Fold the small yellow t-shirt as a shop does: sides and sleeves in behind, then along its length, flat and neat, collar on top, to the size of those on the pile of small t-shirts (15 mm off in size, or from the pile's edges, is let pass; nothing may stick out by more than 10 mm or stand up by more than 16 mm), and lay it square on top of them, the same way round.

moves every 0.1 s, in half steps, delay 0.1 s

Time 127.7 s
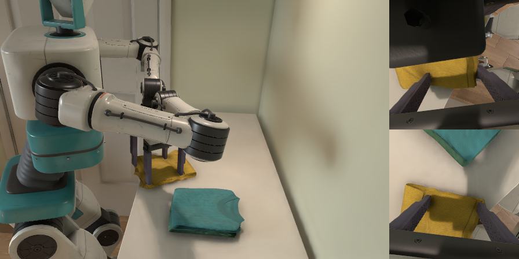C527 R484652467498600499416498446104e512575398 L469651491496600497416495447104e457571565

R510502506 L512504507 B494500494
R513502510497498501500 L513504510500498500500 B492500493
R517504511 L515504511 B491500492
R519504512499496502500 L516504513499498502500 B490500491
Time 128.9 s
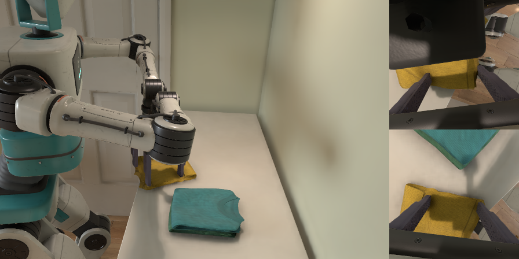C527 R484652465498600499415497448104e494573392 L470651489496600498415495448104e450568561

R531502526499494502500 L525504523499494502500 B484500485
R531502526499494502500 L525502523499494502500 B483500485
R531502526 L526502521499494502500 B483500485
R530502527498494499500 L525504523497494501500 B483500485
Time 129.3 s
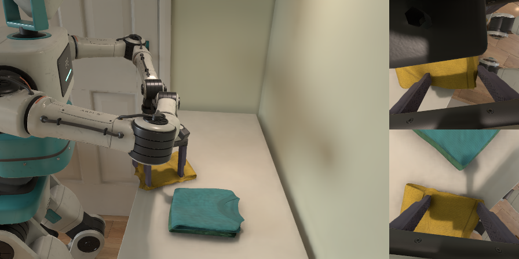C527 R484652464497600499415497448104e485573391 L470651489496600498415495448105e446568559

R530504527498492499500 L524504525497494501500 B484500485
R530504527500494500500 L522504524499494502500 B484500485
R530502527499494502500 L522504524499494502500 B484500485
R528502527499494502500 L522504524499494502500 B484501486
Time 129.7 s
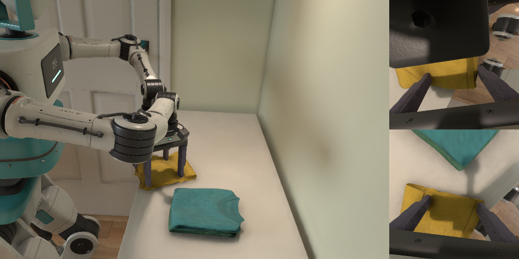C527 R484652464498600499415498448104e475573391 L470651489496600497415495448104e442568557

R527502529500494500500 L522504524499494502500 B484501486
R527504529500494500500 L521504524499494502500 B485500487
R524504525 L519504523499496502500 B486500487
R522504524499496502500 L517504522499496502500 B487500488
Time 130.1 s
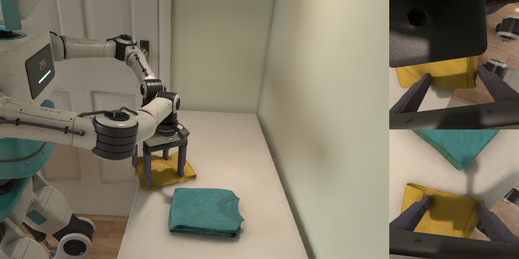C527 R484652464498600499415497448104e466574393 L470651489496600497415495448105e439568556

R522502524499494502500 L517504522499494502500 B488500489
R519502523500494500500 L515504521499494502500 B488500490
R517504522500494500500 L513504521499494502500 B489500490
R515504521 L509504519 B490500491
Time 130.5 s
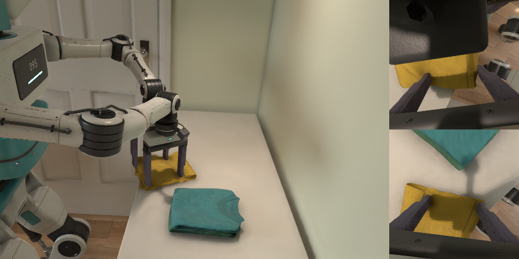C527 R484652464498600499415498448104e459574396 L470651489496600497415495448104e436568554

R513504521499496502500 L508504516499496502500 B492500493
R509502519499496502500 L506504516 B493500494
R508502518500496500500 L506504516501496503500 B494500495
R506504516500496500500 L504504512501496503500 B495500496
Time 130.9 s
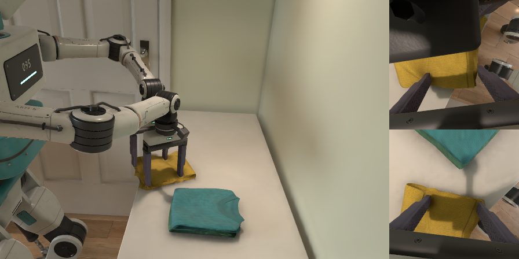C527 R484651465498600499415497447104e453574399 L469651490497600497415495448104e433568554

R504504510 L502504510499496502500 B497500497
R502502510499498502500 L501504509 B498500498
R501502509 L499504508
R499504508 L497504507
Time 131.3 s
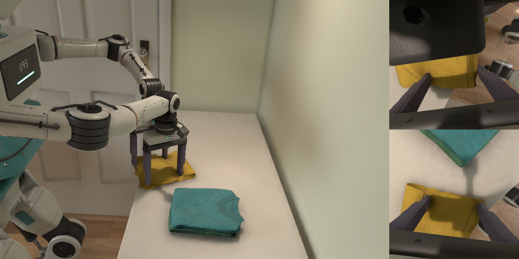C527 R484651466498600498415497447104e451574401 L469651490497600497415495447104e432568554

R498504506500498500500 L496504505501498503500
hold
hold
R498502499500502500500 L499502502500502500500
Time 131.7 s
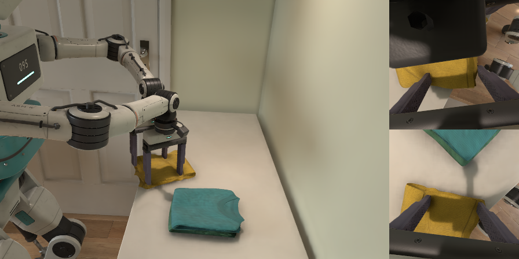C527 R484652467498600499416498446104e450574402 L469651491496600497416496446104e432568555

R496504500500504500500 L499504502500504500500
R491504501499508502500 L498504504499508502500
R485504500499512502500 L498504506499512502500
R481502499499516502500 L497502507499514502500
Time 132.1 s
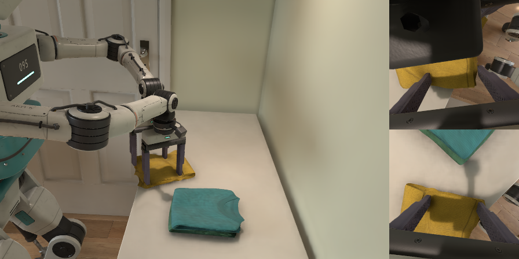C527 R483652467499600499413498450104e450574401 L469651492497600497413496450104e431568555

R481504499499518502500 L494502508499516502500
R480504501499518502500 L497504507499518502500
R478502500499516502500 L497504507500518500500
R478502500499518502500 L497502507502518501500
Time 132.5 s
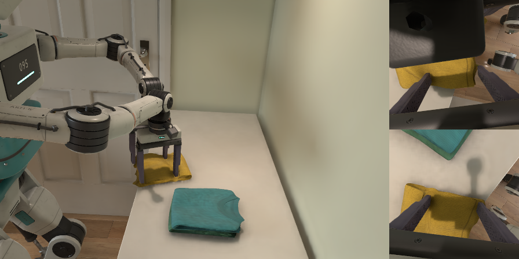C527 R479652467499600499408499462104e451574399 L469651493497600498408496461104e431568556

R480504501499518502500 L497502507501518503500
R482504501499518502500 L497504507499518502500
R482502501499518502500 L497504507499518502500
R480502502499518502500 L498502506499518502500
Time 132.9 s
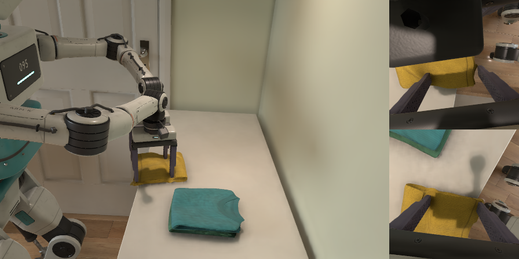C527 R475652467499600499403499474104e451574398 L468651495497600498403496474104e430568557

R480504502499516502500 L500502506499518502500
R482504501499516502500 L500502506499516502500
R484502502499514502500 L498504504501514503500
R488502502499510502500 L499504502501510503500
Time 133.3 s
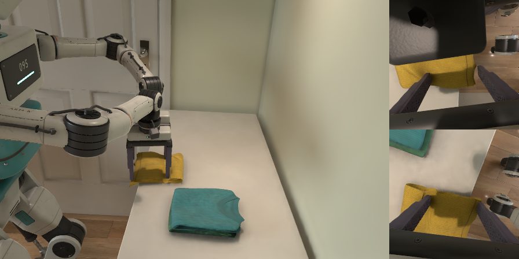C527 R472652468499600499401499486104e451575397 L468651496496600499401496486104e429568557

R493502501499506502500 L499502502499508502500
hold
hold
hold
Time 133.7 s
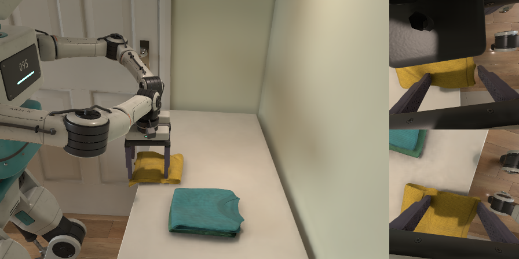C527 R471652468499600499401499490104e451575397 L468651496496600499401496491104e429568557

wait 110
R498500499 L498502499500500500500
R498496499 L498498499
R498492499501498503500 L499492502501500498500
R499486497500496500500 L499488502502502496500
R501480498500494500500 L499484502500502496500
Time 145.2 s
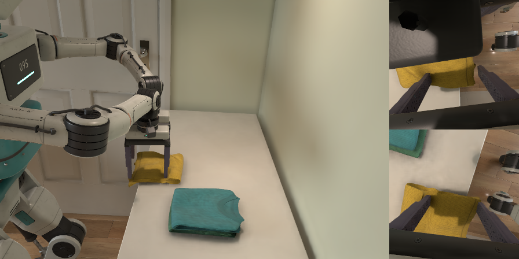C527 R471651468498600500401498489104e451574396 L468650496497600499401497490104e429567558

R501478498501494498524 L501480503500502494524
R502480496501492498500 L500482504500502494500e494484508
R500480496501490498500 L500486504500502494500
R500480496499482497500 L500490506500502494500
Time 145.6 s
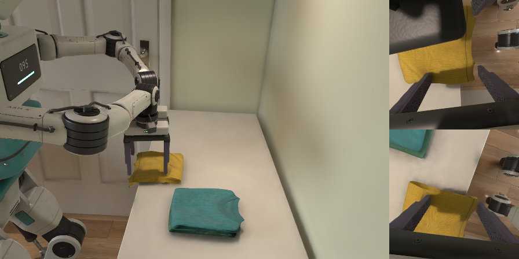C527 R471646467500600500401500484104e451572395 L468647497502600500400502492104e428565560

R500482494499472497500 L498492506501502492500
R499484491499466497500 L500494506501502492500
R498484490497466497500 L499496508501502492500
R496486490497466497500 L499496508499502491500
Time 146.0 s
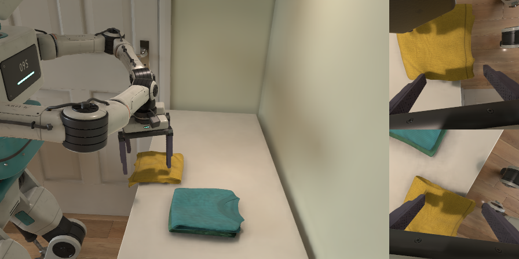C527 R470642466502600499406501466128e452569393 L468645498507600500400507494128e426564562

R494486489497466497500 L497496507499502493500
R494486489500466496500 L497496507500502494500
R495488487500466496500 L496496509501502492500
R494490489497468497500 L496496509501502492500
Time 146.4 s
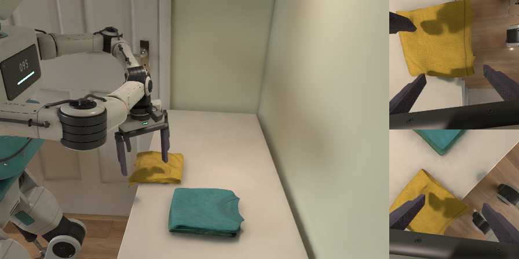C527 R469639463505600499418503443128e452567390 L467644500513599500401513495128e423563565

R493490491497468497500 L497498507499502493500
R495492491499466497500 L497500507499502493500
R495492491499466497500 L498500506501502492500
R494494493497466497500 L497498503501502492500
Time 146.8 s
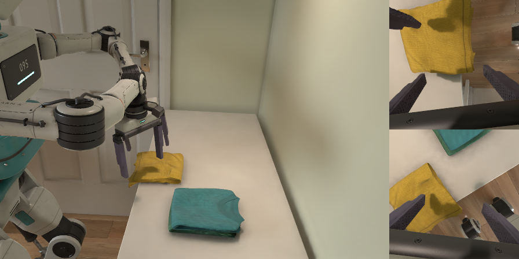C527 R468637461508600499436505424128e452565387 L467643502520598499402519497128e420563568

R493498495495468496500 L497500501499502491500
R493500497493468495500 L497500501499502491500
R494500498492468492500 L497500501499500491500
R494500498491468490500 L497502501499500491500
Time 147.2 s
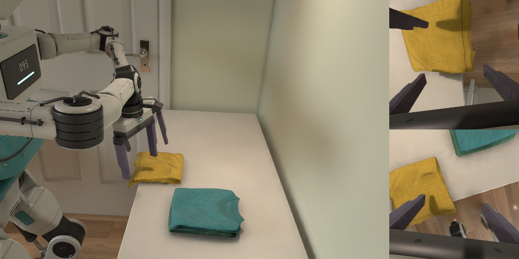C527 R467636460512599498457504410128e452563386 L466643502526597499403526498128e418564570

R494500498489468491500 L496502500500502489500
R494500498489468491500 L496502500500502489500
R494502500490468492500 L497502501498502490500
R494500500490468492500 L498502499498502490500
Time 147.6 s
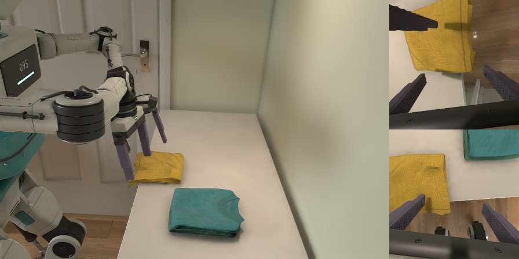C527 R465636459520598495481499402128e452561388 L465643502534594499406534499128e416565572

R494500500490470492500 L496502498500502489500
R494500498491470490500 L496502500500502489500
R494500498491468490500 L497502501498500490500
R494500500490468492500 L496502500498500490500
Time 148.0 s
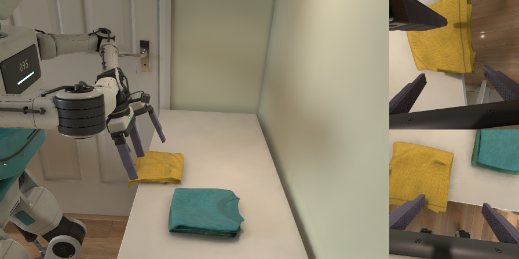C527 R464636459528596493504492400128e452559389 L465644502541591498409541500128e413566574

R494500500490468492500 L496502500500502489500
R494500500489468491500 L496502500500502489500
R494502500489468491500 L496502500500502489500
R494502500490468492500 L497504501498502490500
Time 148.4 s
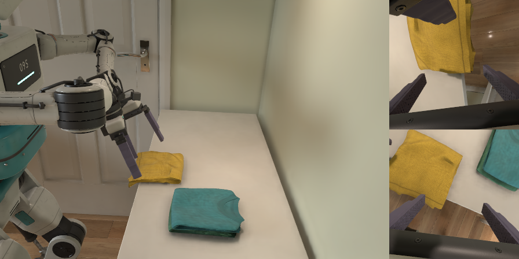C527 R463636459536593494528483405128e452557391 L464644502548588496412548500128e411568575

R494502500490470492500e499482502 L496504498498502490500
R494500500490470492500 L496502498500500489500e496502505
R496500500490468492500 L496502500500500489500
R496500500489470489500 L496502498498502488500
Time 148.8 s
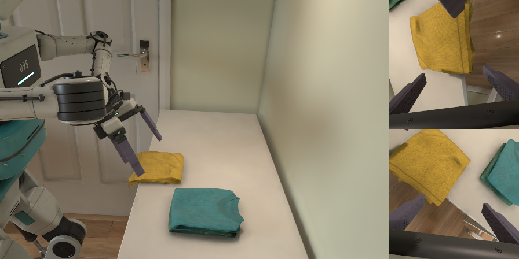C527 R461637459543590497548474416128e452554392 L463645502555583495416555501128e409570576

R496502500488472486500 L496504500498502490500
R495504502486474486500 L496502500499502491500
R497504503486476486500 L496502498500502489500
R496506505487478484500 L494504498498500488500
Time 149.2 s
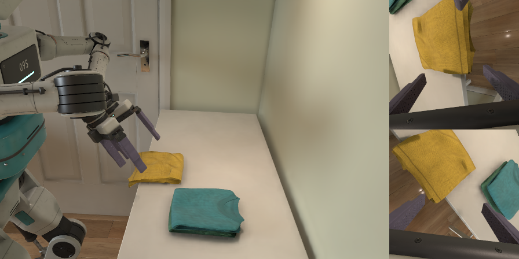C527 R460637459552585499562462431128e452552395 L462645502561579493421561501128e406572578

R495508507485478483500 L494504498498500490500
R495510507485476483500 L494502498499502491500
R495510507487476484500 L495504496500502489500
R496512509486476486500 L495504496498500488500
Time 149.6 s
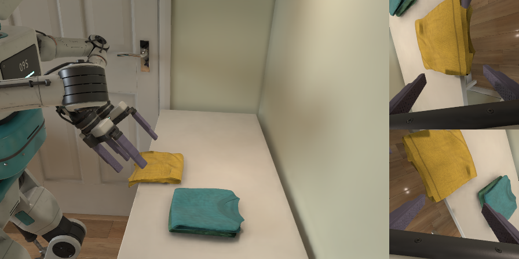C527 R459639460562578501567447448128e451551402 L461646502567574492426567501128e404575578

R495514511485476485500 L495504496498502488500
R495514511485478483500 L495504496498502490500
R495516513487478484500 L494504493499502491500
R496516514487476484500 L494502493500500489500
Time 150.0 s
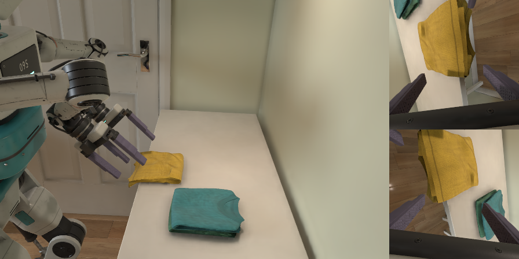C527 R459642462571570504567434467128e449552410 L460647501573568491432573501128e403578578

R496516514487476484500e491520531 L494502493498500488500
R496516514486478486500e497530518 L494504493498502490500
R497516512486480486500e497526518 L496504494499502491500
R498514510490482487500e497526512 L495504496499500493500
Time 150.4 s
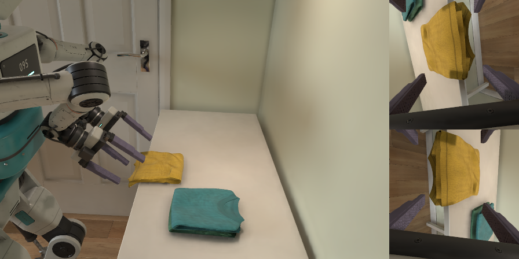C527 R458645465578562511563424485128e447556417 L459647499578562490438579501128e402582578

R496512509491484490500e501528503 L495502496499500493500
R498508506494490493500e502518501 L496502498
R501504503495494496500e500504504 L499500497499502497500
L500500500501500498500
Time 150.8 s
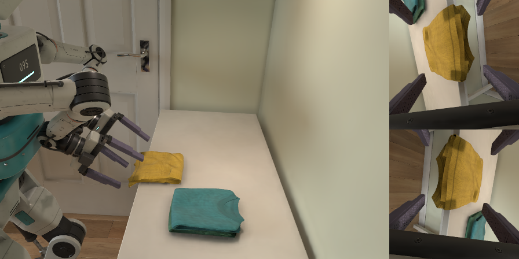C527 R457648467581557516558418498128e447562419 L458648498581558489442581500128e402584577

hold
R500500500 L500500500500500500500
hold
hold
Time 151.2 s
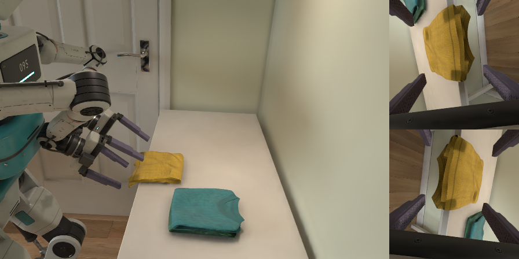C527 R457648467581556516557418500128e447562419 L458648498581557489443582501128e402585577

R500504500 L500506500
R500510500 L501510498
R501518498e502518494 L503516499
R503522497e502530490 L503522497
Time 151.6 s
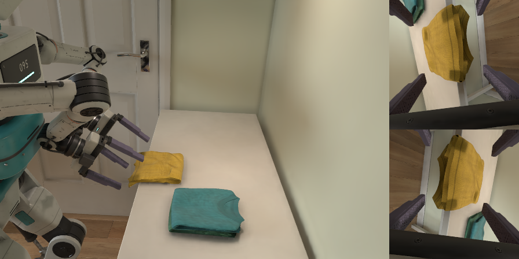C527 R457649467581556516557418499128e447562419 L458649498581557489443582500128e402585577

R505522498e504530486 L505524498
R507522499e504526486 L507522499
R509520499 L509520499
R511518500 L512516498
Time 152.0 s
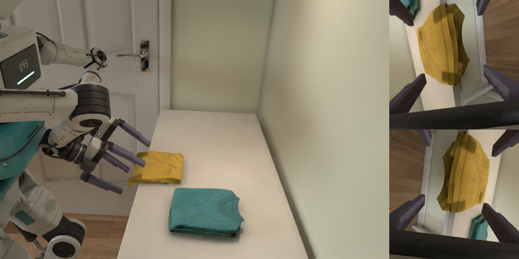C527 R458654467581556516557418499128e447569417 L459654498581557489443582500128e403587575

R518516499 L517514501
R522514498 L522512500
R524508499 L524508499
R523504501 L524506499
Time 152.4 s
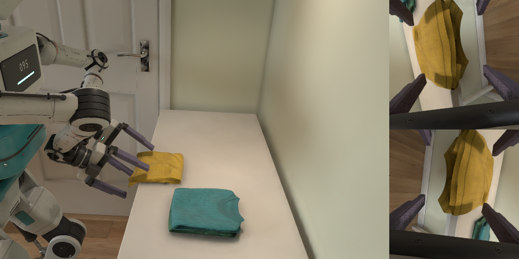C527 R462657467581556516557418499128e448570416 L462657498581557489443582501128e404588574

R524500499 L523502501
R524500499 L524500499e513492495
R524498499 L524498499e515490495
R522498500 L522498500
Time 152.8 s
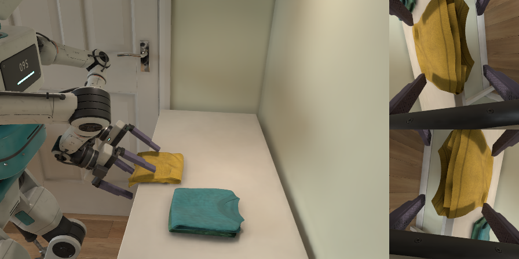C527 R467658467581556516557418499128e448569414 L468658498581557489443582500128e406587573

R517498501 L515498500
R511498500 L511498500
hold
L502500501
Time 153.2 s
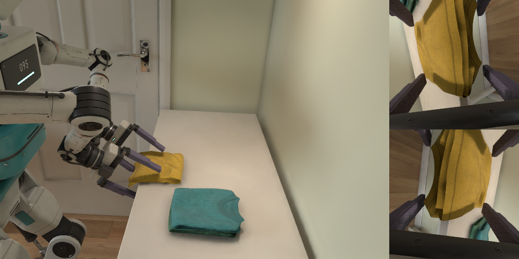C527 R471657467581556516557418500128e449567412 L471658498581557489443582500128e408586573

hold
hold
L498498504
L499498508
L499498513
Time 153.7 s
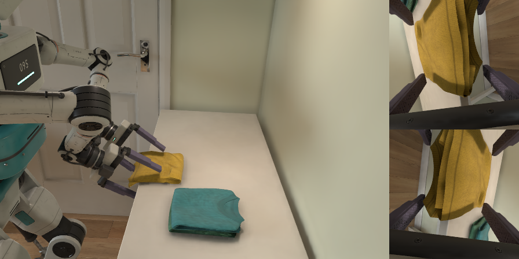C527 R471657467581556516557418499128e449567412 L472657498581557489443582500128e408586573

L498496516500500500495
L495494517
L495494517500500500490
L496494514
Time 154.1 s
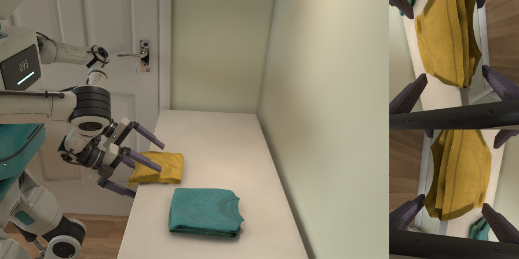C527 R471657467581556516557418499128e449567412 L471656502581557489442582500118e405584575

L495492511500500500492
L492490508
L491490507500500500490
L491490505
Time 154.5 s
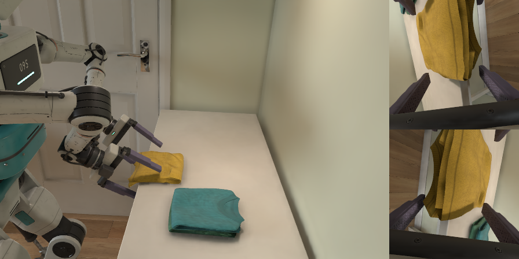C527 R471657467581556516557418499128e449567412 L469655504581557489442582500101e402582577

L490488502500500500492
L490488502
L491490501500500500491
L492492499
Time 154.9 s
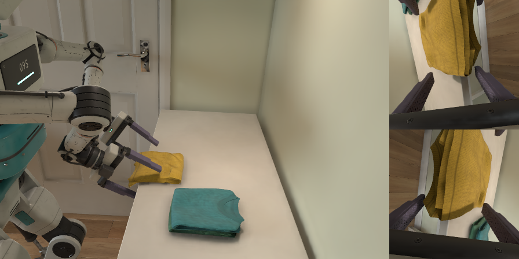C527 R471657467581556516557418499128e449567412 L467652505581557489442582500084e400581579

L492492499500500500490
L491490501
L494490500500500500490
L494492500
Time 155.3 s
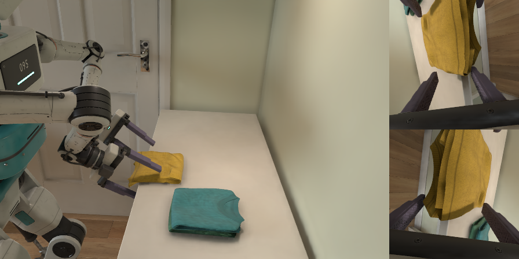C527 R471657467581556516557418499128e449567412 L465650505581557488442582500064e399580580

L494492500500500500491
L496492500
L497494501500500500496
L497496501
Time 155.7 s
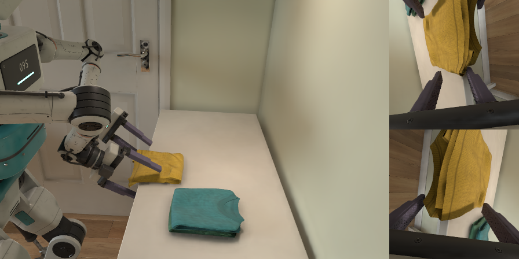C527 R471657467581556516557418499128e449567412 L464648505581557488442582501050e398580580

hold
hold
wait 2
L499500497500500500497
L499502497
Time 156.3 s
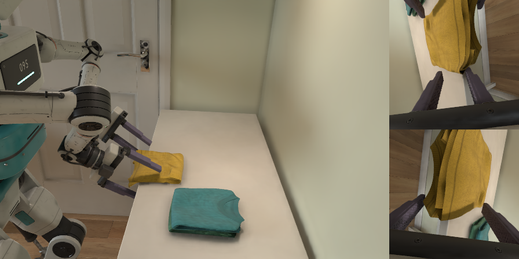C527 R471657467581556516557418499128e449567412 L464648505581557489442582501050e397580580

L497504497500500500491
L497504497500500500485
L495504496
L494504498500500500494
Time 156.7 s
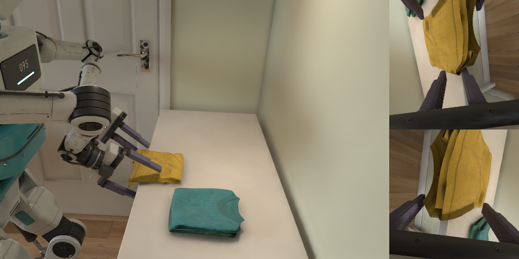C527 R471657467581556516557418499128e449567412 L464649504581557489442582501035e398580580

L496504498
L496504498500500500494
L496506498
L496506498500500500495
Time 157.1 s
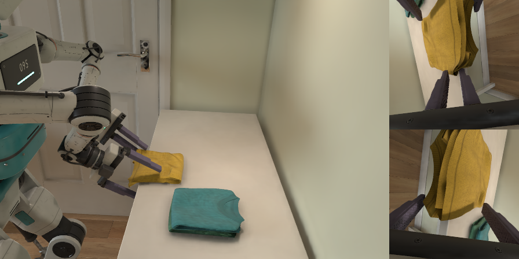C527 R471657467581556516557418499128e449567412 L463650503581557489442582501023e398581580

L496506498e506500496
L496506498500500500492
L498504499
L496506500500500500497
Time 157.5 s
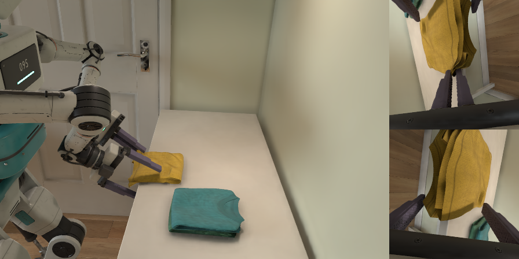C527 R471657467581556516557418499128e449567412 L462651503581557489442582501010e399581579

L496504500
L496504498500500500495
L498504499
hold
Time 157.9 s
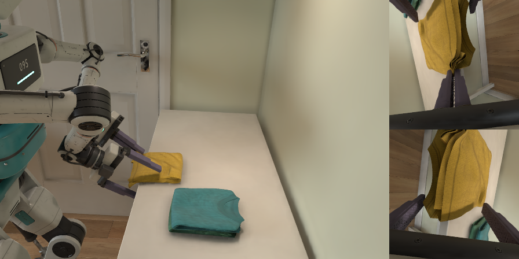C527 R471657467581556516557418499128e449567412 L461652503581557489443582501004e399582579

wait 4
L498500499
hold
L499502497
L502502496
